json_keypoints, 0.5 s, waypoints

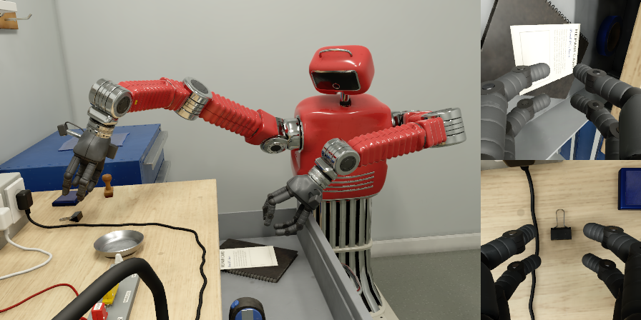R 547 -775 234, -3 -45 -89, -100 7 0, 46, tips 18 -31 146, 18 30 146, -18 31 147, -18 -30 146. L 544 -309 103, -1 -72 -69, -1 -69 72, 22, tips 18 19 147, 18 -19 147, -18 -19 146, -18 19 146. Camera 1552 -436 562, -96 5 -27, 7 100 -5
{"right": {"points": [550.2, -720.9, 340.9, 579.2, -777.3, 233.9, 513.9, -772.5, 233.7], "thumb": [18.4, -31.2, 146.2], "index": [18.4, 30.3, 146.3], "middle": [-18.4, 31.1, 146.6], "ring": [-18.4, -30.4, 146.3]}, "left": {"points": [545.1, -222.5, 186.2, 544.3, -323.4, 117.9, 544.6, -294.3, 87.8], "thumb": [18.4, 19.1, 146.7], "index": [18.4, -18.8, 146.9], "middle": [-18.4, -18.9, 146.3], "ring": [-18.4, 18.9, 146.2]}}

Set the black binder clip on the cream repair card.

{"right": {"points": [548.0, -741.6, 319.7, 574.1, -797.8, 212.5, 513.5, -793.4, 212.7], "thumb": [18.4, -28.5, 146.2], "index": [18.4, 27.3, 146.2], "middle": [-18.4, 26.9, 146.4], "ring": [-18.4, -26.6, 146.1]}, "left": {"points": [544.2, -206.0, 223.3, 544.0, -306.8, 154.9, 544.1, -277.8, 124.9], "thumb": [18.4, 18.8, 146.8], "index": [18.4, -18.6, 147.0], "middle": [-18.4, -18.4, 146.2], "ring": [-18.4, 18.5, 146.1]}}
